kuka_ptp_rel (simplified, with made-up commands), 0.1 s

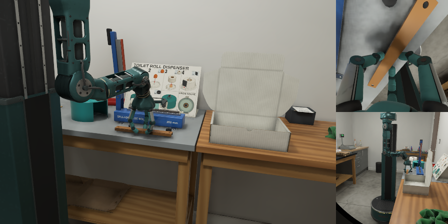R joints -65 -8 107 18 -63 152, 188 299 24, 0 -1 -100, 0 -100 1, 38, tips 0 -29 152, 23 13 152, -23 13 152. Torso joints 796. Base. Camera 490 -659 373, -19 95 -26, 98 21 4

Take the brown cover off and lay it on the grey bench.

PTP_REL {A1 -0.01, A2 0.17, A3 -0.38, A4 0.03, A5 0.18, A6 -0.06}
GRIP(22.7)
